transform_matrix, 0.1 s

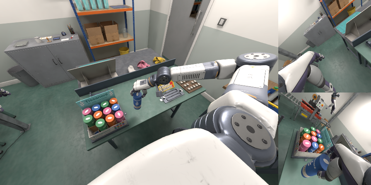R 445 -236 259, 17 9 -98, 58 80 17, 35, tips 15 13 124, 15 81 125, 7 44 63, -10 42 56, -22 41 51. L 712 396 350, 0 0 -100, -100 0 0, 96, tips 15 12 123, 21 -106 124, 4 -106 125, -13 -107 122, -28 -104 102. Base. Camera 115 -41 736, 55 -35 -76, -53 -85 0
right matrix: -0.795 0.582 0.171 0.445 0.600 0.795 0.086 -0.236 -0.085 0.171 -0.982 0.259; gripper: 0.035; thumb: 0.015 0.013 0.124; index: 0.015 0.081 0.125; middle: 0.007 0.044 0.063; ring: -0.010 0.042 0.056; little: -0.022 0.041 0.051
left matrix: 0.000 -1.000 0.000 0.712 -1.000 0.000 0.000 0.396 0.000 0.000 -1.000 0.350; gripper: 0.096; thumb: 0.015 0.012 0.123; index: 0.021 -0.106 0.124; middle: 0.004 -0.106 0.125; ring: -0.013 -0.107 0.122; little: -0.028 -0.104 0.102
base: 0.000 0.000 0.000

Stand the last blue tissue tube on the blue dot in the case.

right matrix: -0.790 0.589 0.171 0.446 0.607 0.790 0.085 -0.227 -0.085 0.171 -0.982 0.311; gripper: 0.020; thumb: 0.015 0.025 0.123; index: 0.017 0.069 0.124; middle: 0.007 0.045 0.063; ring: -0.011 0.042 0.056; little: -0.022 0.042 0.050
left matrix: 0.000 -1.000 -0.001 0.713 -1.000 0.000 0.001 0.396 -0.001 0.001 -1.000 0.350
